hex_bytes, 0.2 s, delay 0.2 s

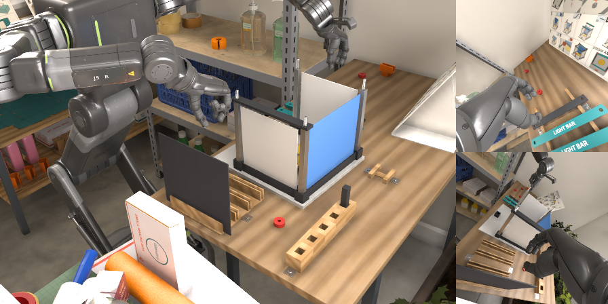R -63 542 947, 8 100 5, 76 -9 64, 23, tips 15 28 125, 24 66 126, 7 66 126, -10 40 66, -22 39 59. L 314 632 1430, -1 100 0, -66 0 -75, 35, tips 15 -21 124, 24 -72 125, 7 -72 125, -10 -40 66, -22 -39 60. Base. Camera 1629, -3 56 83, 100 5 0

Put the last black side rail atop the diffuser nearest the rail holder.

7FC7FD802800800800C2A8008008008008008008008008008008008008008008007FE8039FD800800800A27800800800800800800800800800800800800800800800800800800
